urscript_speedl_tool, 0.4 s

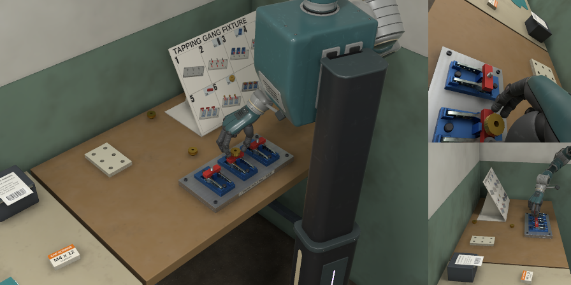R 60 1076 1316, -6 100 0, -94 -5 -34, 34, tips 15 22 124, 24 71 125, 7 71 125, -10 40 66, -21 38 59. Base. Camera 1159, 0 62 78, 100 0 0

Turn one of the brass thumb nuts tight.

speedl(in_tool([-0.005, -0.001, 0.002, 0.00, 0.06, -1.31]), a=5)
rq_move(163)
set_thumb([0.000, 0.000, 0.000])
set_index([0.000, 0.000, 0.000])
set_middle([0.000, 0.000, 0.000])
set_ring([0.000, 0.000, 0.000])
set_little([0.000, 0.000, 0.000])
set_base([0.000, 0.000, 0.000])
